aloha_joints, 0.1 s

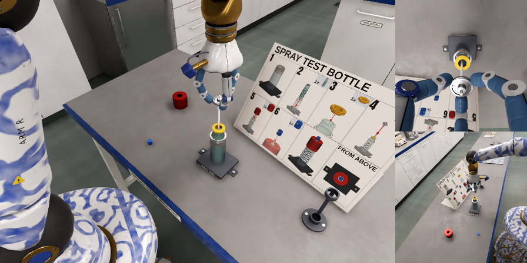R joints -7 13 10 94 -3 73 -58, 475 113 248, 0 -1 -100, 25 97 -1, 28, tips 0 -22 147, 20 11 146, -19 11 146. Torso joints 498. Base. Camera 223 -264 593, 32 63 -71, 87 -49 -4
[-0.127, 0.229, 0.171, 1.639, -0.051, 1.281, -1.007, 0.20, 0.000, -0.022, 0.147, 0.020, 0.011, 0.146, -0.019, 0.011, 0.146, 0.498, 0.000, 0.000, 0.000]

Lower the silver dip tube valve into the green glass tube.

[-0.129, 0.257, 0.171, 1.734, -0.058, 1.156, -0.999, 0.09, 0.000, -0.017, 0.145, 0.014, 0.008, 0.144, -0.013, 0.008, 0.144, 0.498, 0.000, 0.000, 0.000]
